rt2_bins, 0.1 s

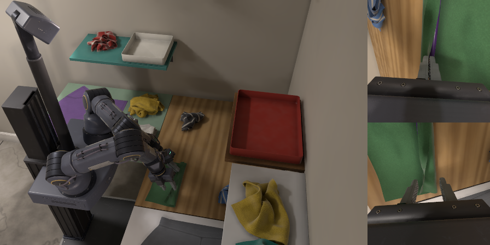R 433 -20 815, 31 2 -95, 95 -5 31, 45. L 441 120 776, 66 -7 -74, -74 5 -67, 2. Base. Camera 681 -927 2154, -13 70 -70, 99 16 -2

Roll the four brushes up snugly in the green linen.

0 128 128 128 128 128 128 151 128 128 128 128 128 128 239 128 128 128
